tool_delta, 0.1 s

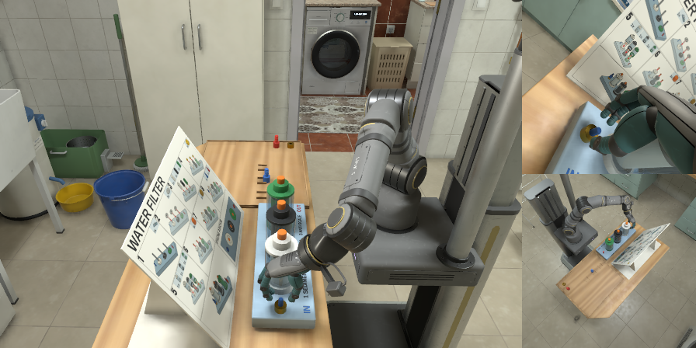R 38 608 507, -1 100 4, -97 -2 23, 28, tips 13 19 105, 20 60 105, 5 59 106. Base. Camera 684, 0 55 84, 100 0 0

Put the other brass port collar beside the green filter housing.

R496504435500500500507t500497500i500503500m500504500 B500500500
